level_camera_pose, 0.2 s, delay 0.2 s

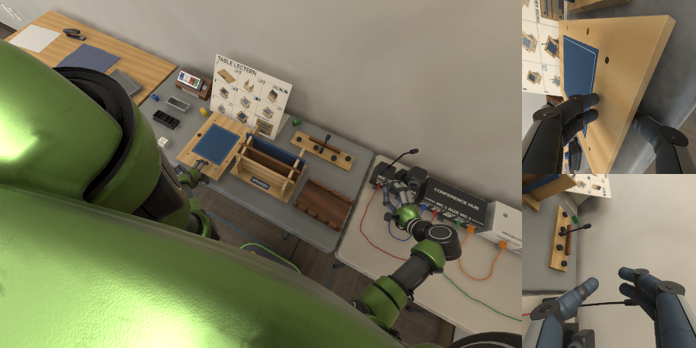R 461 747 286, -15 17 98, 14 -97 19, 26, tips 0 -22 146, 12 21 146, -12 20 146. L -283 993 482, 25 59 77, -18 81 -56, 26, tips 0 22 145, 12 -21 147, -12 -21 147. Base. Camera 1765, 0 91 41, 100 0 0
R615687321485517598514403519026t500500500i500500500m500500500 L429748371525559577482581444026t500500500i500500500m500500500 B500500500

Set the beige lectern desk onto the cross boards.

Rt500499500i500500499 L430748372525559577482581444023t500499500i500504500m500504500
